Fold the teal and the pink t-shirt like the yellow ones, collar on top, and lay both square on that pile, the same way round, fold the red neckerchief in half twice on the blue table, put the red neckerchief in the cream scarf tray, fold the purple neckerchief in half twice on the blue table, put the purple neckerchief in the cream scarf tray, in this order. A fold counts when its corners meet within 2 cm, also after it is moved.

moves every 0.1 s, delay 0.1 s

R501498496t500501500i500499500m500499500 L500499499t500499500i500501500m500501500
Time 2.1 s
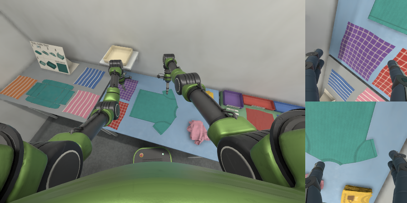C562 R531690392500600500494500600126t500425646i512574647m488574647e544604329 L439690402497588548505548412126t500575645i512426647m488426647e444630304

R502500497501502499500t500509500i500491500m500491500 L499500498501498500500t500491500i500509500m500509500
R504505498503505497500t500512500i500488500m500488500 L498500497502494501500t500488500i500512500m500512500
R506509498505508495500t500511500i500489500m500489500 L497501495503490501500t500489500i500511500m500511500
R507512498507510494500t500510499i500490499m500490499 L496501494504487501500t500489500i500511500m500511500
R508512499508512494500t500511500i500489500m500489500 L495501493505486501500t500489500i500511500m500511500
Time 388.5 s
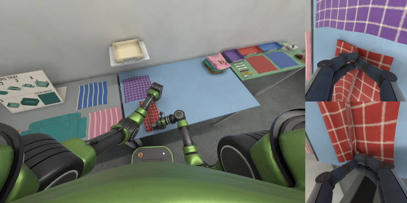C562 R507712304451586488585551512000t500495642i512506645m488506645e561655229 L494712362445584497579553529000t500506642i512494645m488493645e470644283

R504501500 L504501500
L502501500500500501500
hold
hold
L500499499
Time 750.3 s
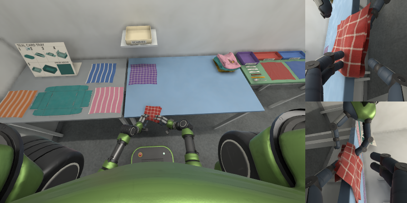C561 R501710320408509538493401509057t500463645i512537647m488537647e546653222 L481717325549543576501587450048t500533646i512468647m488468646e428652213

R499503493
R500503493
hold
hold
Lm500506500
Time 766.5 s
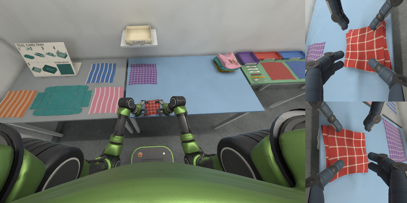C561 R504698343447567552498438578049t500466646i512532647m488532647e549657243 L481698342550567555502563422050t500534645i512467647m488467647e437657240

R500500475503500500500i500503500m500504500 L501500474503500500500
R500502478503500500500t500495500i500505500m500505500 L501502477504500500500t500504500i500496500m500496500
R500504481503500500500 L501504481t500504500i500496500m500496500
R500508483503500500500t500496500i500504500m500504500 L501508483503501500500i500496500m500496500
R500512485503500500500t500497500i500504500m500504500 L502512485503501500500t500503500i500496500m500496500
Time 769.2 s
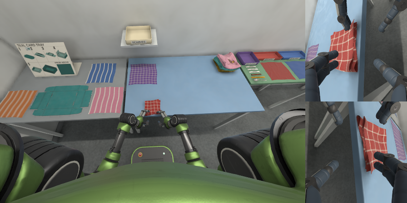C561 R507713327447560560498428570072t500455646i512544647m488544647e553653222 L483708327550562561502570428072t500545645i512456647m488456647e432655222

R500507499
R500506499
R500506499
R500505499
R500504499
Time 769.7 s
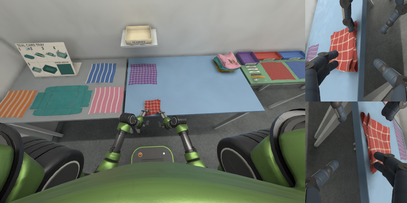C561 R507716327447560560498428569072t500455646i512544647m488544647e553654222 L483708327550562561502570428072t500545645i512456647m488456647e432655222

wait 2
R500501500
R500501500m500498500
hold
Rm500497500
hold
Rm500496500
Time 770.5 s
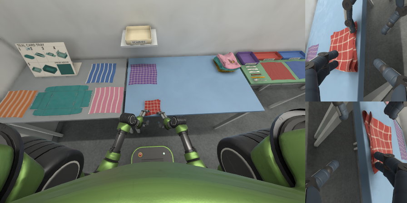C561 R507717327447559561498428569073t500455646i512544647m488545646e553654222 L483708327550562561502570428072t500545645i512456647m488456647e432655222

hold
hold
Rm500495500
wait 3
Rm500495500
Rm500494500
hold
hold
R500499499
R500497499m500494500
R500495500m500494500
R500493500m500494500
R500491501
R500490501m500497500
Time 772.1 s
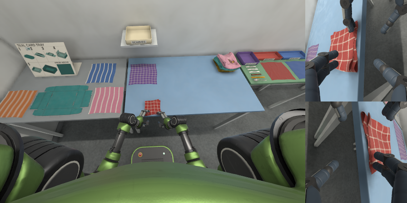C561 R507716327447560561498428569070t500455646i512544647m488540647e553653222 L483708327550562561502570428072t500545645i512456647m488456647e432655222

R499489502499500500500m500503500
R499489503m500505500
R497488504498500500500
R496489504
R495489505497500500500
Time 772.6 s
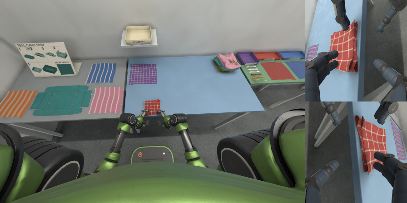C561 R507712328447561560498429570072t500455646i512544647m488543647e553654223 L483708327550562561502570428072t500545645i512456647m488456647e432655222

R496490505
R497493504
R498496502
hold
hold
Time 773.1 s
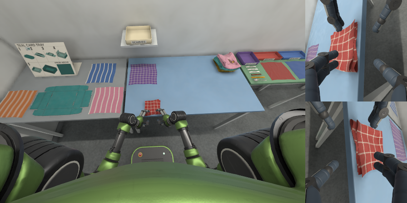C561 R505709329447562558498431572072t500455646i512544647m488544647e553654226 L483708327550562561502570428072t500545645i512456647m488456647e432655222

hold
R501501502498500500500 L500501502499500500500t500499500i500501500m500501500
R501502504497500500500 L500503505497500500500i500501500
R501503507495500500500 L501504508496500500500t500495500i500504500m500504500
R501504508495500500500 L501505510495500500500t500497500i500503500m500503500
R501505508494500500500 L501506509495500500500t500494500i500504500m500504500
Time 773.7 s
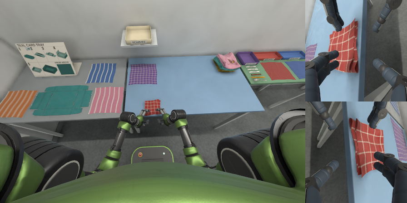C561 R505710331447564556498433574072t500455646i512544647m488544647e552655228 L483709328550563559502568426067t500543645i512458647m488458647e433655224

R501505507493500500500 L500506509494500500500t500498500
R501505507494500500500 L500506507494500500500t500495500i500504500m500504500
R501505505494500500500 L500506506494500500500t500499500i500501500m500501500
R501506503495500500500 L500507504i500501500m500501500
R501506501 L500507502497500500500t500501500
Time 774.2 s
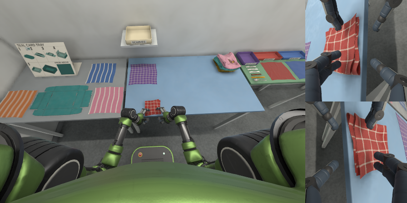C561 R506712333447568551498439579072t500455646i512544647m488544647e551656234 L483711331550568554502562421059t500538645i512462647m488462647e435656231

R500506500 L500506500
R500505500 L500506499
R500505499 L500505499
R500505499 L500505499
R500505499 L500504499
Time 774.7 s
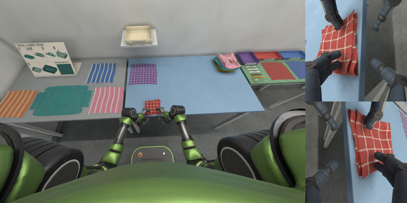C561 R506715334447569549498441581072t500455646i512544647m488544647e550656236 L483714332550569553502560420060t500539645i512462647m488462647e435657233

R500504499m500499500 L500504499t500499500
R500503498501500500500t500504500i500497500m500496500 L500502498501500500500i500501500m500501500
Rt500503500m500496500 Lt500497500i500503500m500504500
R500501498501500500500t500504500 L500500498501500500500t500496500i500504500
R500500497501500500500t500509499i500493499m500491500 L500499498t500497500m500503500
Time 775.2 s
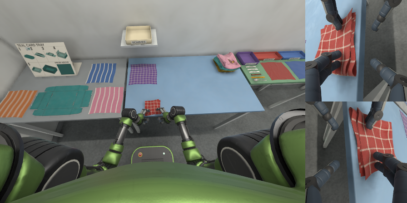C561 R506716334447569550498440580069t500457646i512542647m488545646e550656236 L483715332550568554502561421058t500537645i512463647m488461647e435657232

R500499497t500502500i500499500m500498501 L500498498t500496500i500504500m500505500
R500498497t500507499i500494499m500493500 L500497498t500495500i500505500m500509500
R500497497t500502500i500497500m500499500 L500496499499500500500t500495500i500505500m500505500
R500497498t500504500m500497500 L500496499498500500500t500495500i500505500m500508500
R500496498t500509499i500493500m500492500 L500496499t500495500i500505500m500505500
